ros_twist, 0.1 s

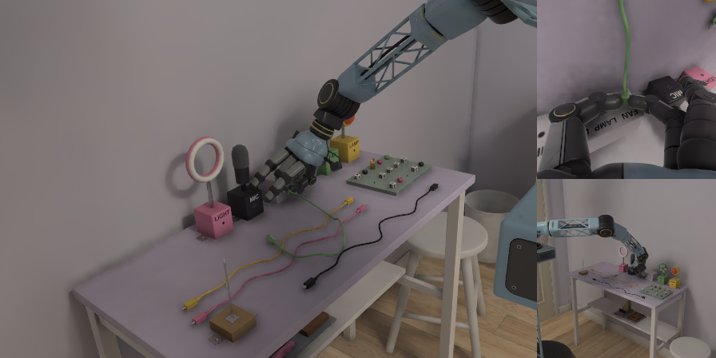R 873 -277 34, 36 41 -84, 1 90 45, 5, tips 0 -18 156, 30 95 176, 0 11 159, -30 95 176. Camera 45 647 625, 63 -66 -40, -74 -66 -9

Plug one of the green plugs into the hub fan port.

twist: {linear: {x: -0.001, y: -0.001, z: 0.000}, angular: {x: 0.00, y: 0.00, z: 0.00}}
gripper: {position: 0.000}
thumb: {thumb_x: 0.000, thumb_y: 0.021, thumb_z: -0.022}
index: {index_x: 0.000, index_y: 0.000, index_z: 0.000}
middle: {middle_x: 0.000, middle_y: -0.019, middle_z: -0.022}
ring: {ring_x: 0.000, ring_y: 0.000, ring_z: 0.000}
